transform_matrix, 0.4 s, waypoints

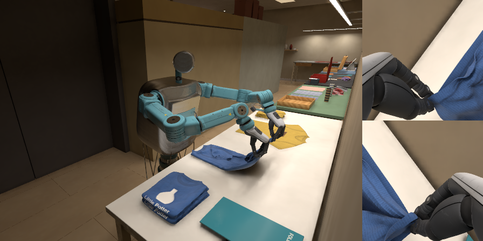R 635 -96 947, -4 -1 -100, 96 27 -4, 0, tips 14 40 125, 22 51 126, 6 45 124. L 641 131 947, -4 1 -100, -96 28 4, 0, tips 14 -43 124, 22 -53 126, 4 -43 122. Base. Camera 899 -950 1413, -60 73 -34, 77 63 -1
right matrix: -0.274 0.961 -0.042 0.635 0.962 0.274 -0.008 -0.096 0.004 -0.043 -0.999 0.947; gripper: 0.000; thumb: 0.014 0.040 0.125; index: 0.022 0.051 0.126; middle: 0.006 0.045 0.124
left matrix: -0.280 -0.959 -0.041 0.641 -0.960 0.280 0.012 0.131 0.000 0.043 -0.999 0.947; gripper: 0.000; thumb: 0.014 -0.043 0.124; index: 0.022 -0.053 0.126; middle: 0.004 -0.043 0.122
base: 0.000 0.000 0.000

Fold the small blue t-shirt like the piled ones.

right matrix: -0.273 0.962 -0.025 0.664 0.962 0.273 -0.009 -0.097 -0.002 -0.026 -1.000 0.910; thumb: 0.020 0.074 0.108; index: 0.018 0.027 0.113; middle: 0.005 0.037 0.119
left matrix: -0.280 -0.960 -0.023 0.671 -0.960 0.280 0.010 0.138 -0.003 0.025 -1.000 0.910; thumb: 0.019 -0.074 0.108; index: 0.018 -0.027 0.113; middle: 0.005 -0.038 0.119
